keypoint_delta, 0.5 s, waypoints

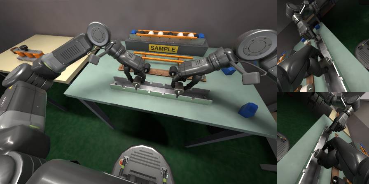R 165 322 248, -9 100 2, -97 -9 22, 19, tips 15 23 124, 16 70 125, 6 45 63, -10 43 56, -22 42 50. L -20 323 291, 9 100 -3, -97 9 24, 20, tips 16 -23 124, 15 -70 125, 6 -46 63, -10 -43 56, -22 -42 51. Base. Camera 387, -4 82 57, 100 4 0

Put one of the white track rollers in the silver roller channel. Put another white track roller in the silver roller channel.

R501530502484498500514501494t502517496i502483496m500500500r500500500l500500500 L499530501517499495487501502t501483495i502517496m500501501r500500500l500500500 B500500500
